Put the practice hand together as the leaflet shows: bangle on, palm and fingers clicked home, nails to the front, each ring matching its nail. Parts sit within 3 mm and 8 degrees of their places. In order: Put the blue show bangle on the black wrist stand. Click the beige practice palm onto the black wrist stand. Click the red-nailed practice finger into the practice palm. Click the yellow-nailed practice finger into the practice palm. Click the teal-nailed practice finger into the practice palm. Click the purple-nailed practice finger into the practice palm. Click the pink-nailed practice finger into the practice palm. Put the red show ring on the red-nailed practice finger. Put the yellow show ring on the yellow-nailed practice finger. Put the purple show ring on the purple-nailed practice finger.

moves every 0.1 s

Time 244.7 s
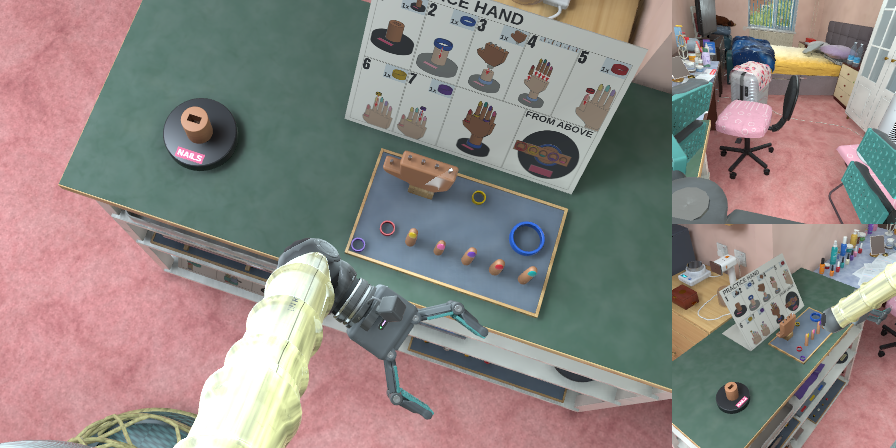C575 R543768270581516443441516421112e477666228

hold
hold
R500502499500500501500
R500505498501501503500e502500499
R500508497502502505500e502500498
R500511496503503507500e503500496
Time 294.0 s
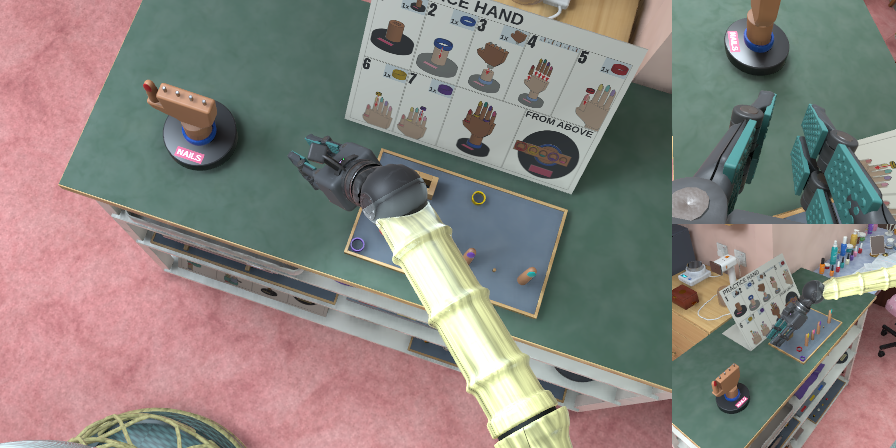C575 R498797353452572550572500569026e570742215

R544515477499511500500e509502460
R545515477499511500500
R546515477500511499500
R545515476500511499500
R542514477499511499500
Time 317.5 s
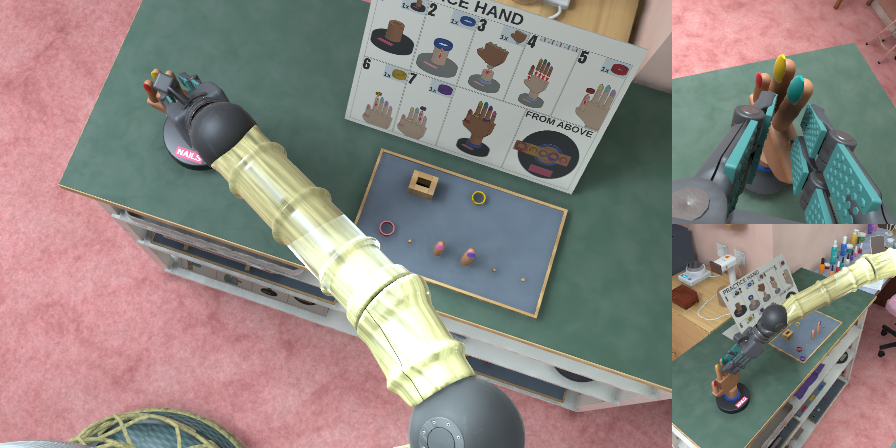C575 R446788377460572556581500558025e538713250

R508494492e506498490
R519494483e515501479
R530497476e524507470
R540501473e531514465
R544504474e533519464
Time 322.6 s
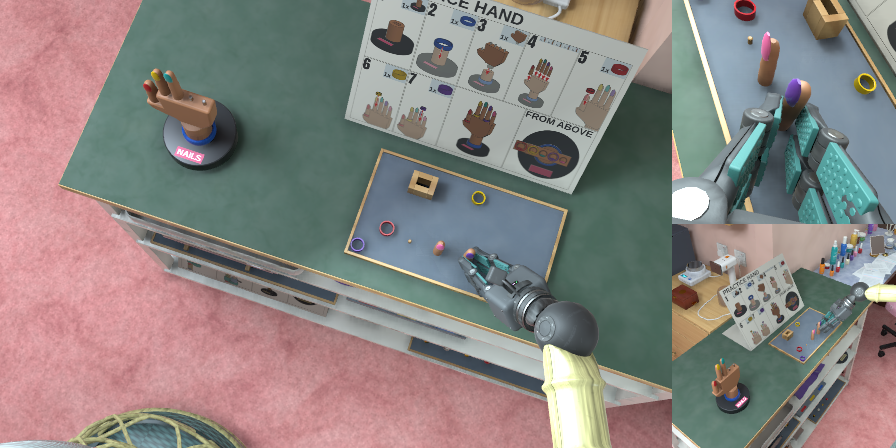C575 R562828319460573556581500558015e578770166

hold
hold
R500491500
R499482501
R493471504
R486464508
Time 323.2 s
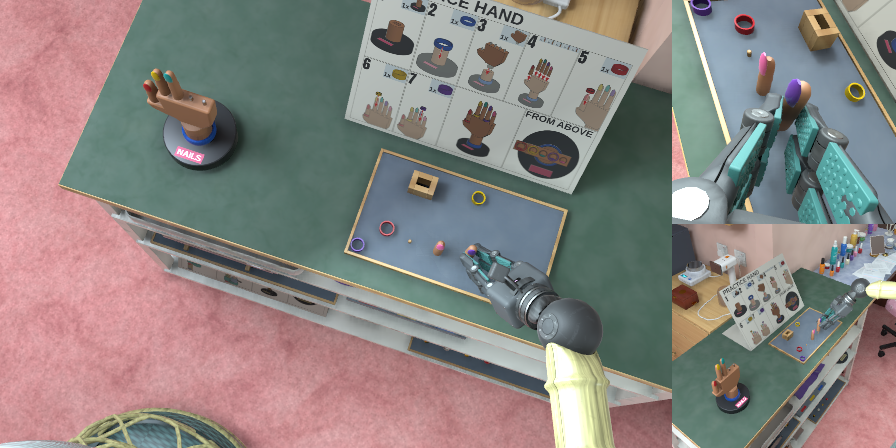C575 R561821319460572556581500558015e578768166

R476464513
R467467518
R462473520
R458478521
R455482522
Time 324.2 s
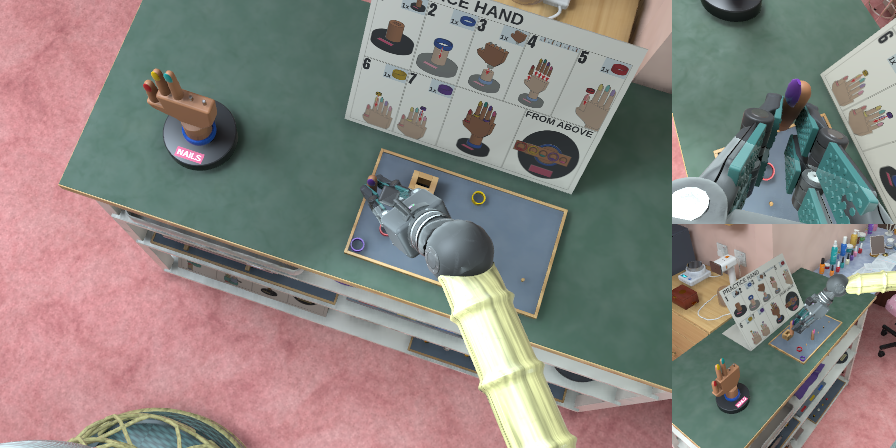C575 R519798341460573555581500558015e574747193

R454488522
R455488522
R455488522
R455489522
R455488522
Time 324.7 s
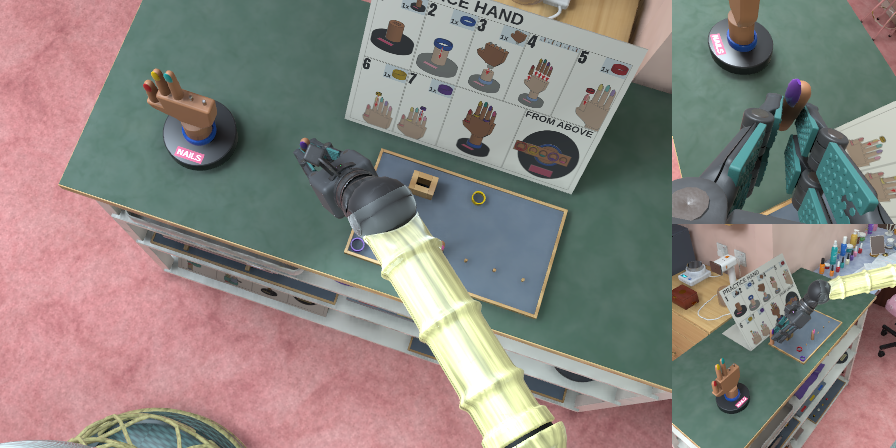C575 R494792353460573555581500558015e567734212

R455488522e478474534
R454488522e476474534
R454489522e475477534
R455489522e473478533
R455490522e472479533
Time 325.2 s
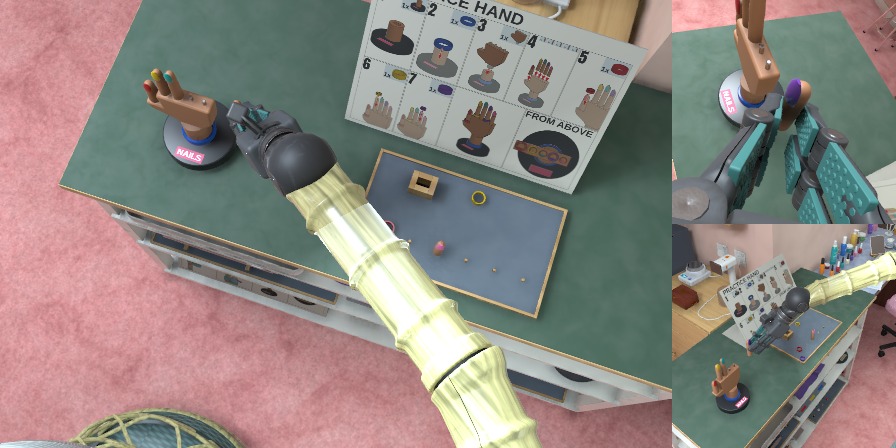C575 R469786366461573555581500558015e553720232

R458493521e473483531
R463495519e474486527
R473499514e481491520
R483501509501500501500e488494513
R493501504e495498505
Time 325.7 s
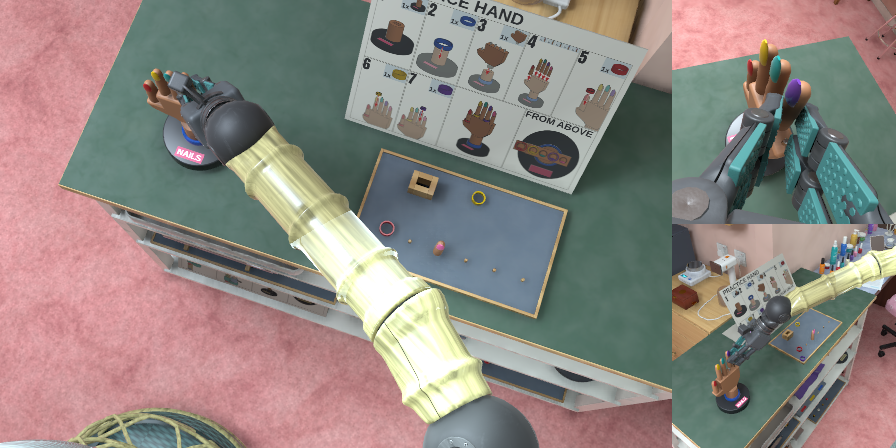C575 R452785375460573555581500558015e541713246

Re499500501
hold
hold
R499500500
hold
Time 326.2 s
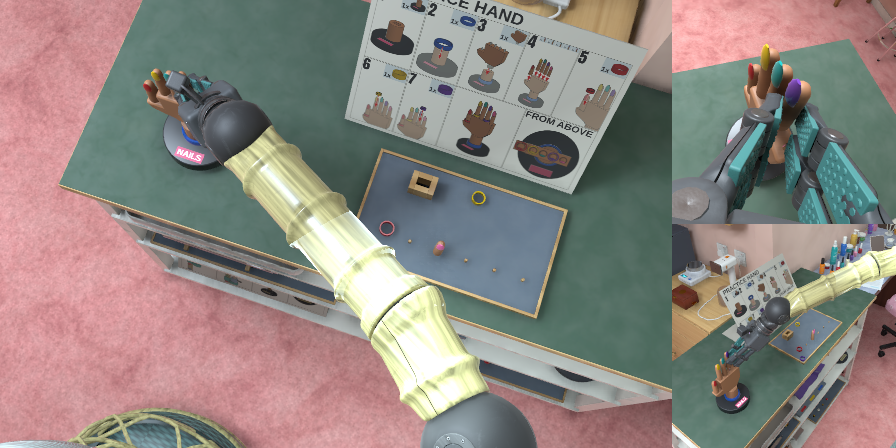C575 R451785375460573556581500558015e541713246

R500501500
R499505499
R499508499
R499508500
R500505500
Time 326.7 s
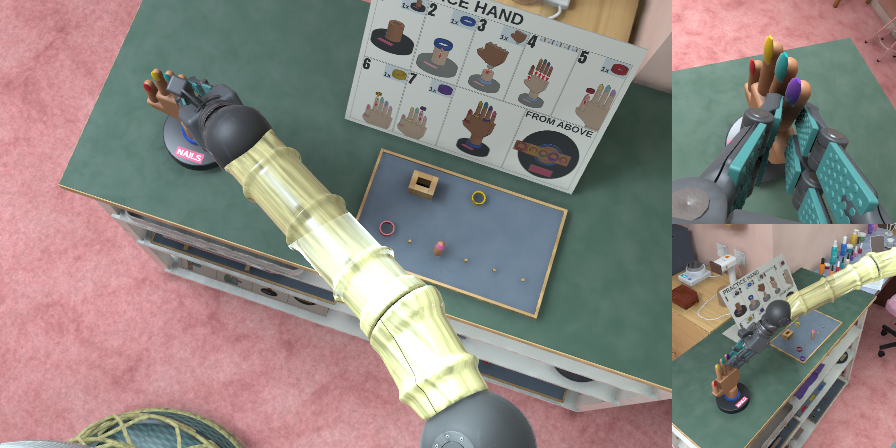C575 R451787375460572556581500558015e541714247

R500504500
hold
hold
hold
R500503500
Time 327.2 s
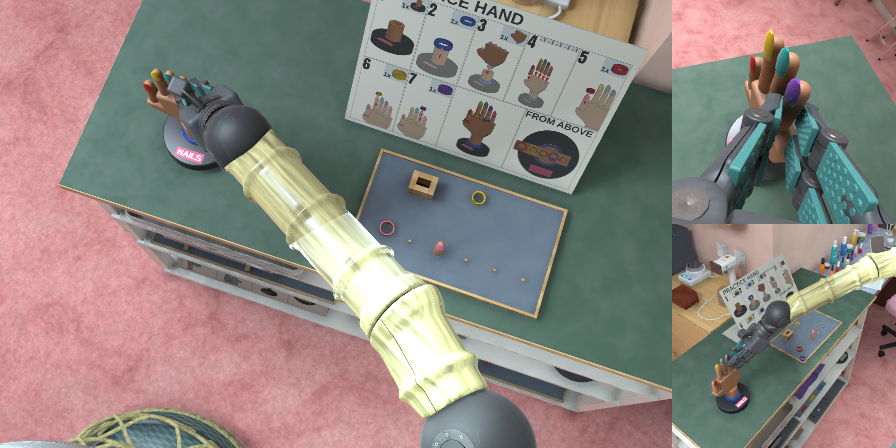C575 R451788375460573556581500558015e541714247

R500507500
R499509500
R500509500
R499509500
hold
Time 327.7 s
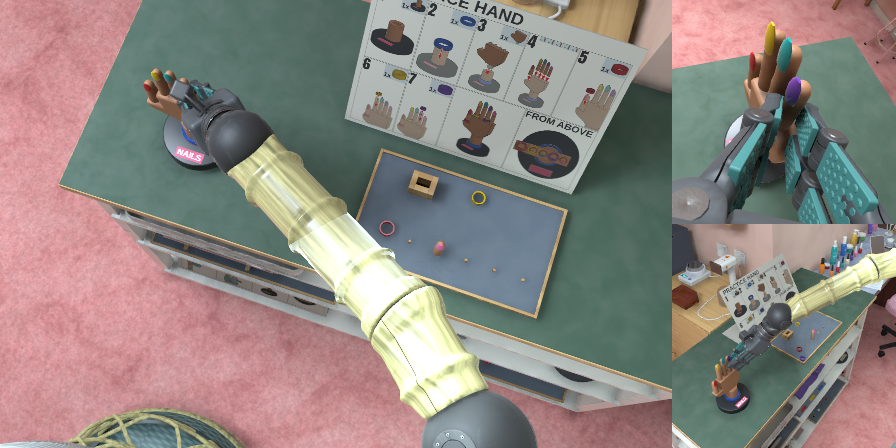C575 R451790375459571557582500558015e541714247

R499504501
R499501501
R499499500
R499498500
hold
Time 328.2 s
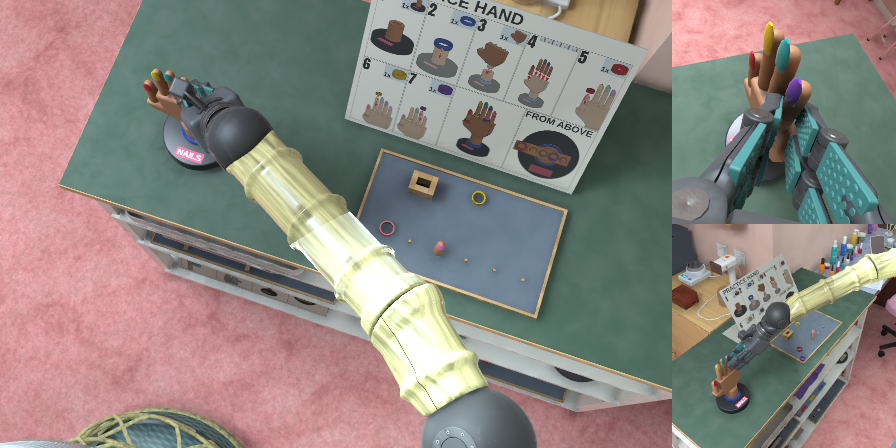C575 R451789375460573555582501558015e541715247

hold
R499498500
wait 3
R500499500501500500510
hold
hold
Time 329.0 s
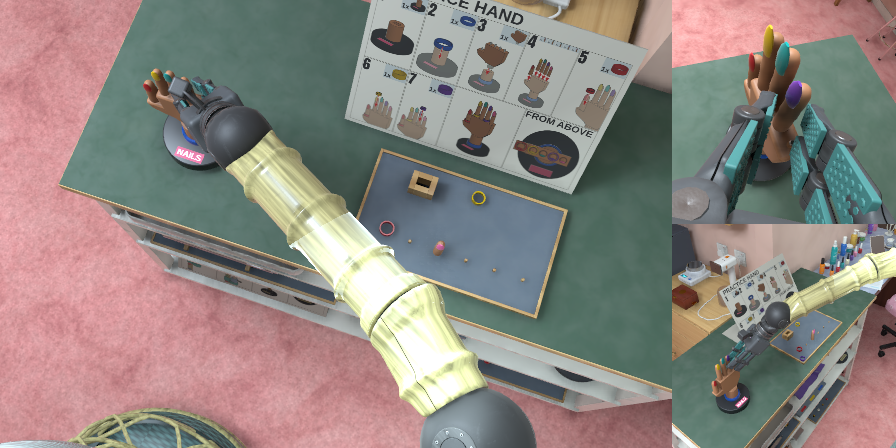C575 R451789375460573556581500558025e541714247

hold
R500501499
R503498496
R507494492
R517494484
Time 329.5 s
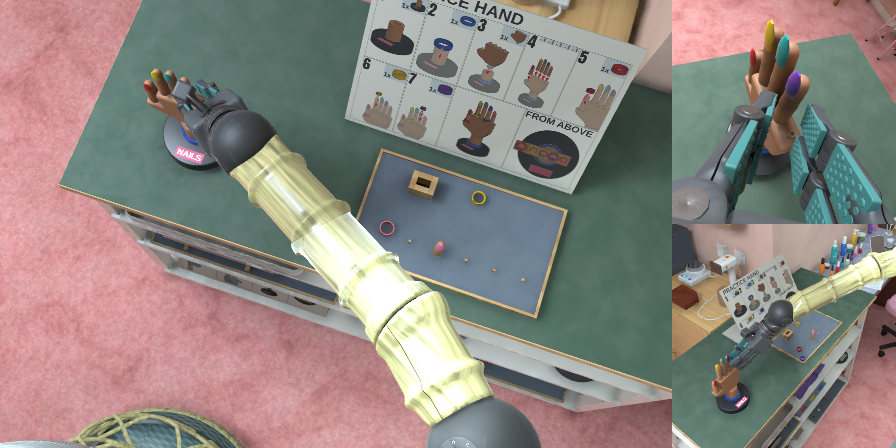C575 R453788373460573556582500558025e542714245

R527498477
R537502475500499500500
R542506474
R544510476499499500500
R544511477499498500500e528525465
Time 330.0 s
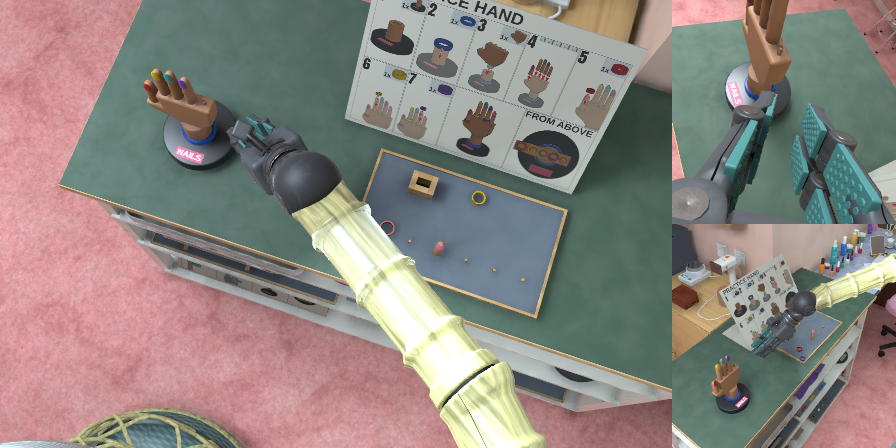C575 R475790359459572556581500559025e557723226

R545513479
R545514479499499499500
R544514479
R545514479499499500500
R544513480
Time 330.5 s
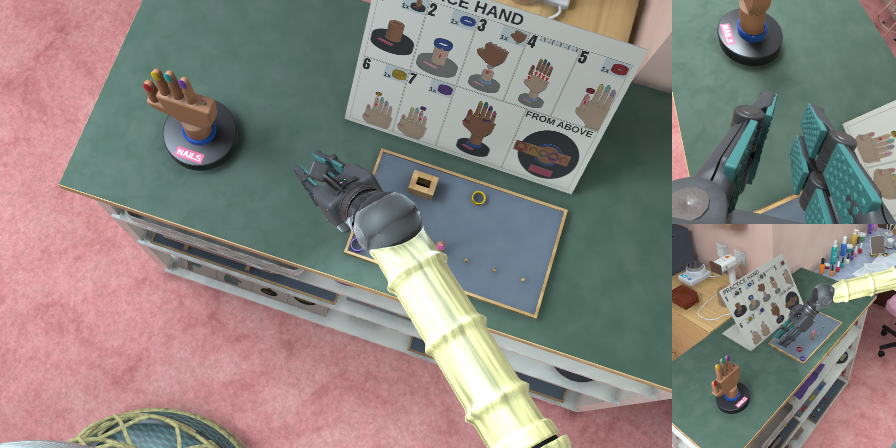C575 R500797347458573554579500561025e570738207

R545514480500499500500
R544514480500498499500
R544514480
R545513480499499500500
R545513480499499500500
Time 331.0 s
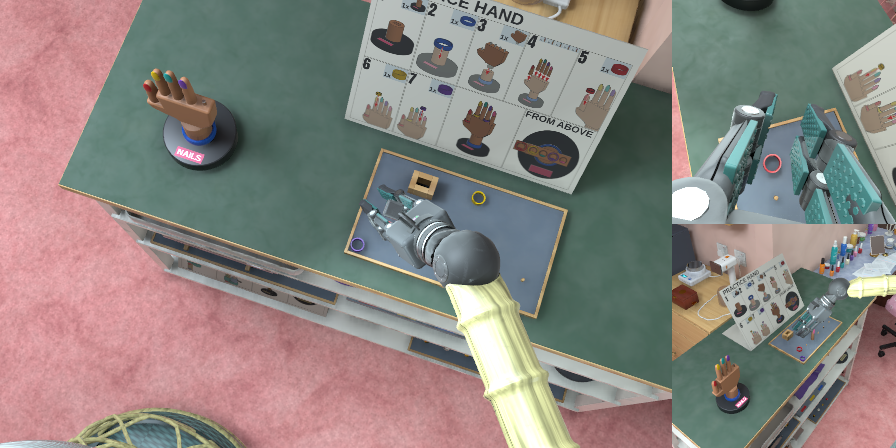C575 R525805336457573553578500563025e576753188

R544514480
R544514480499499499500
R541512480
R538511482500499500500
R528508487500499500500
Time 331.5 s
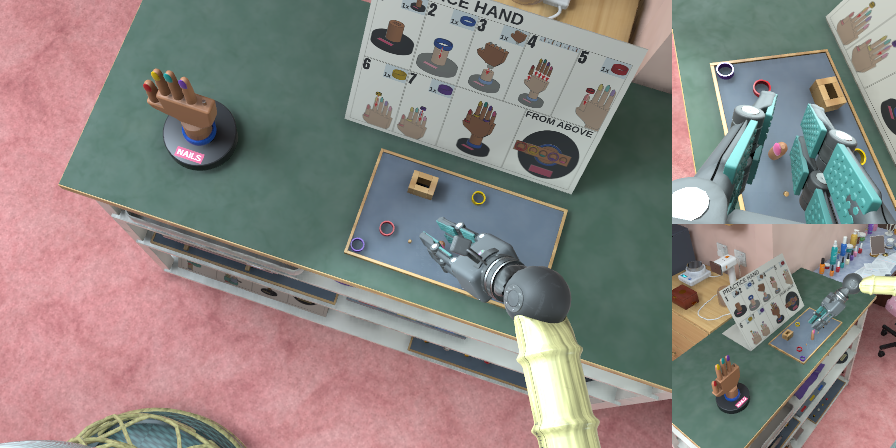C575 R548811325456573553577500564025e578763174

R518506492
R507503497
hold
hold
R499506500
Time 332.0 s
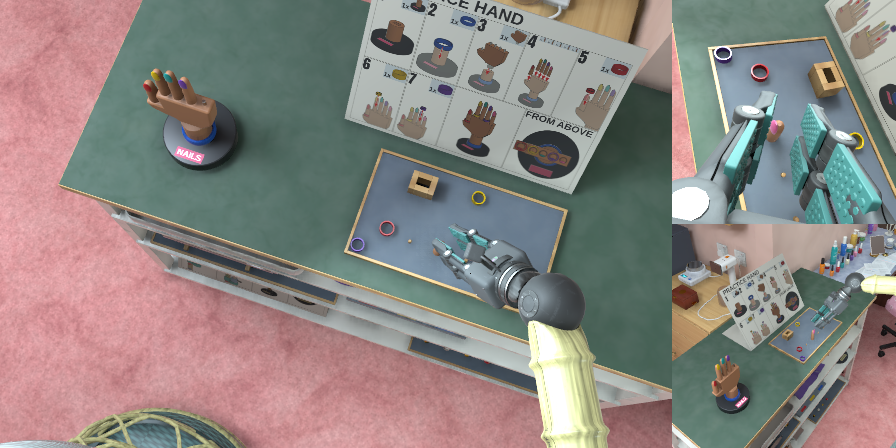C575 R551813323456573552576500565025e578764172

R499513500
R499521500
R499527500
R499527500
R499522500
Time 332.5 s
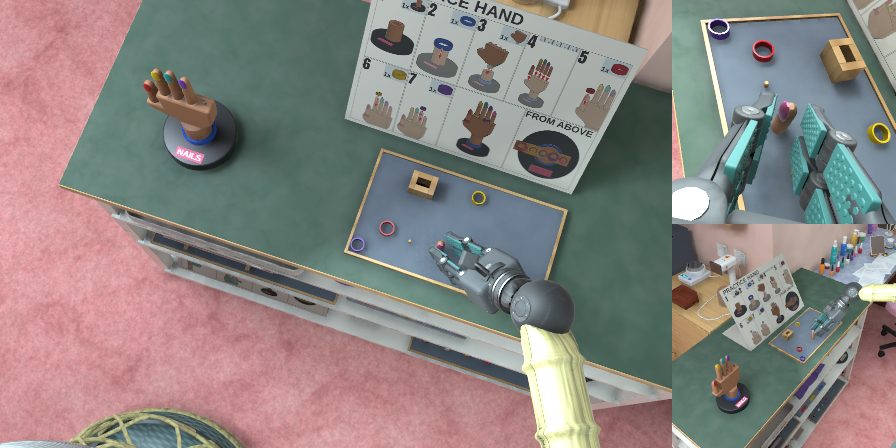C575 R551826323456573552576500564025e578768173

R499516500
R499512500
R500506500
hold
hold
R500501500499500499482
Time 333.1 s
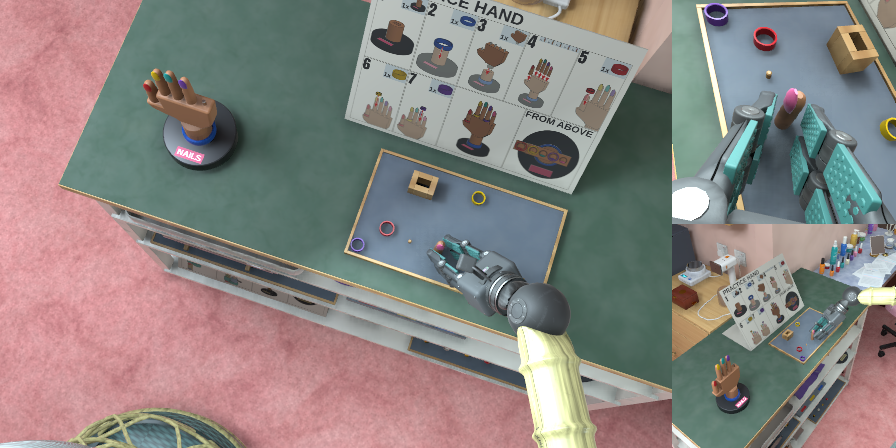C575 R551830323456573552576500564025e579769173

hold
hold
hold
hold
hold
R499492501
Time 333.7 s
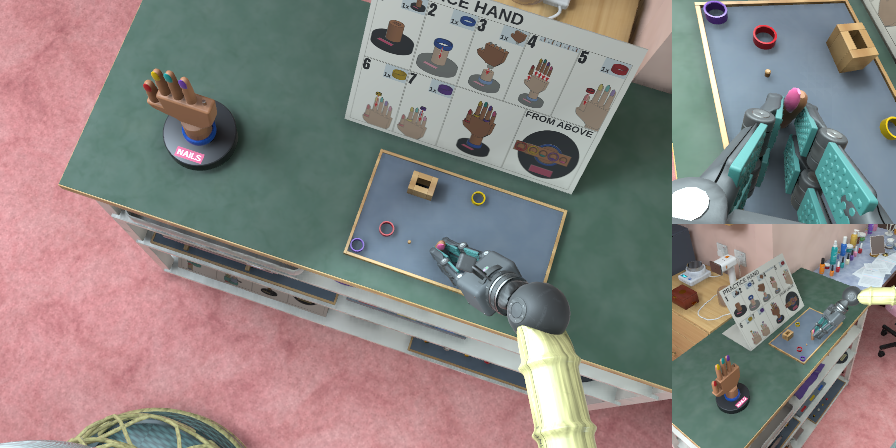C575 R551830323456573552576500564014e579769174

R497483502
R487474506
R476471512
R467473518500499500500
R461476521
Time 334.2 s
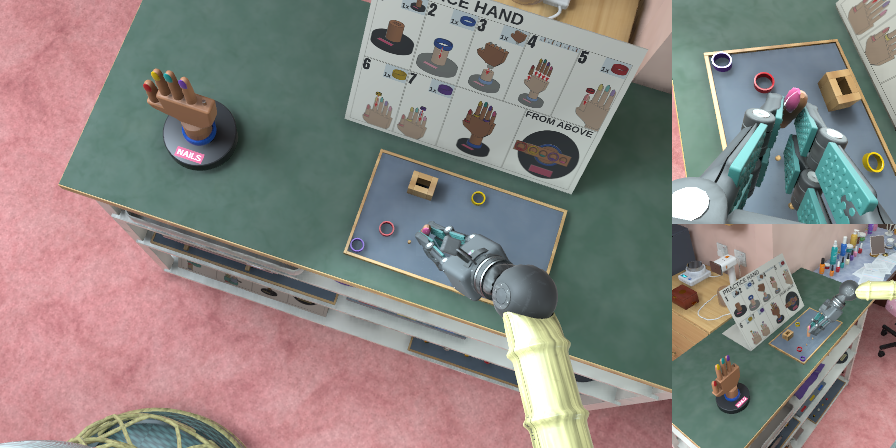C575 R542817328456574551576500565014e578763179

R457479523
R456481523501500500500
R456483523
R455484523
R456485523
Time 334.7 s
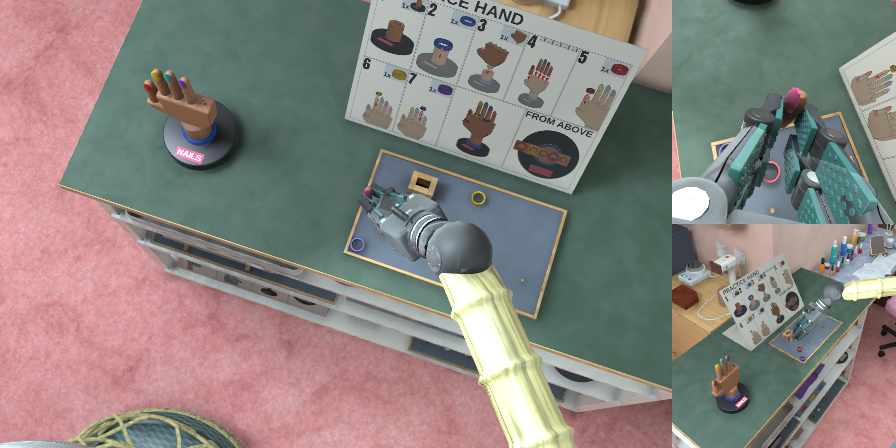C575 R518808341456574551576500565014e576751195

R455484524
R456484523
R455484523
R455484523e483475535
R456484523e481475535
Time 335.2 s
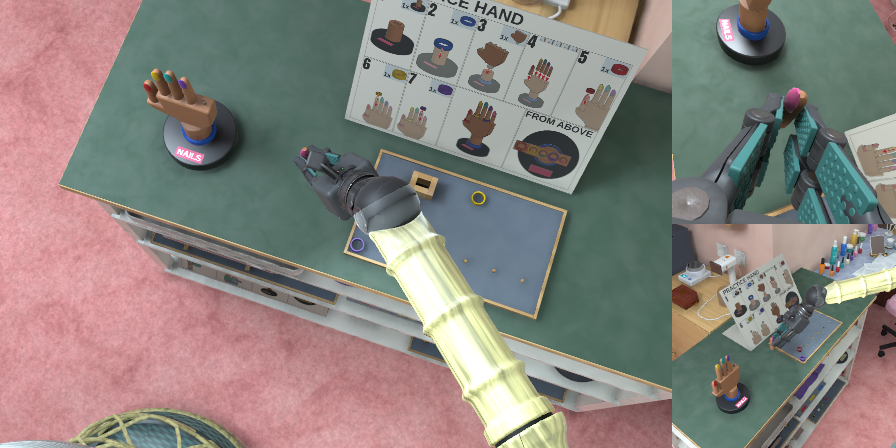C575 R494799354456574551576500565014e568739215

R456484523e480477534
R456485523501500501500e478478534
R456485523
R456484523
R459486521
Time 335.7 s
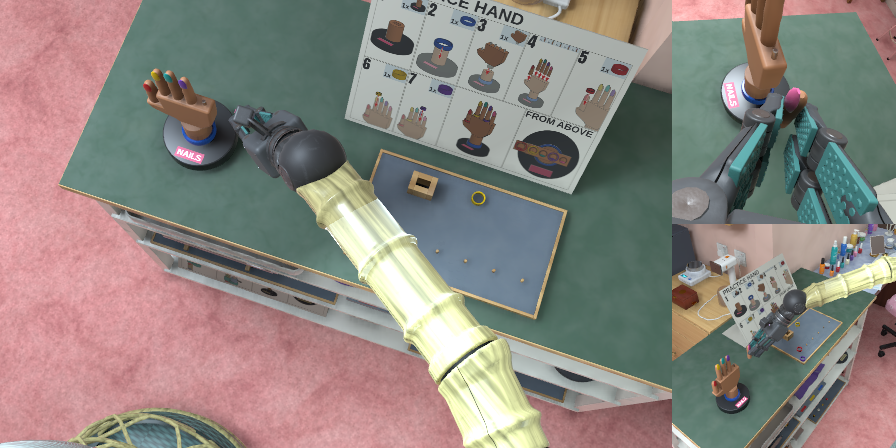C575 R469791367456573551576500565014e556726235

R463487519
R473490514
R482493509
R492496503
hold
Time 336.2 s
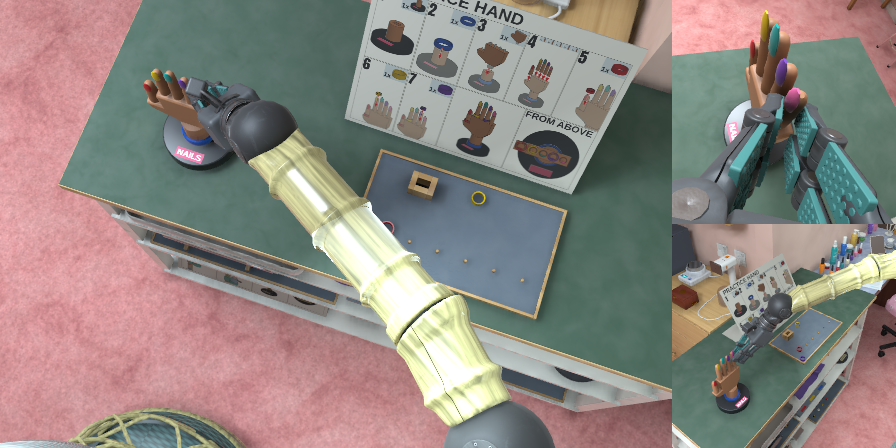C575 R456786374456573552576500565014e547721244

R501500500
hold
hold
hold
hold
R500500499
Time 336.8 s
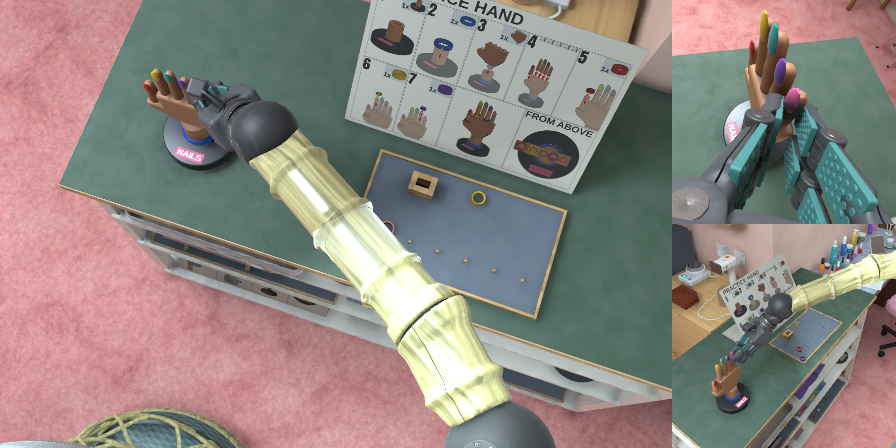C575 R457787374456573552576500565014e547721245

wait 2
R500500500
hold
R500501501
R500504501
R500507501
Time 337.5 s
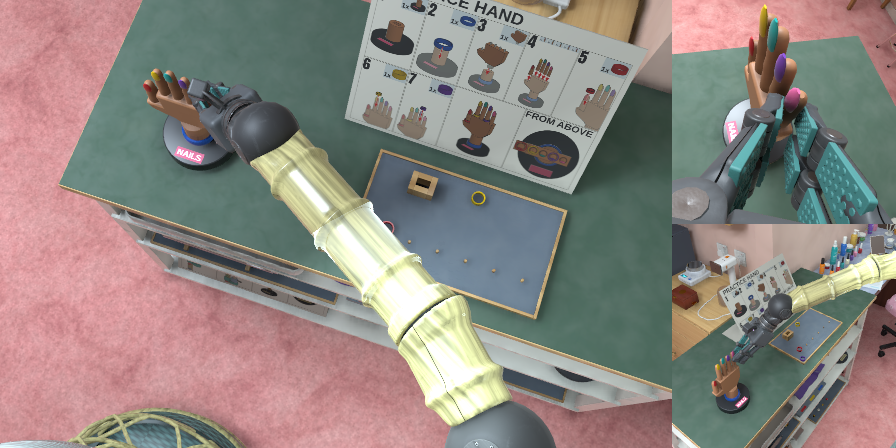C575 R457787374456573552576500565014e548721245

R500507501
R500505500
hold
hold
hold
R499503500
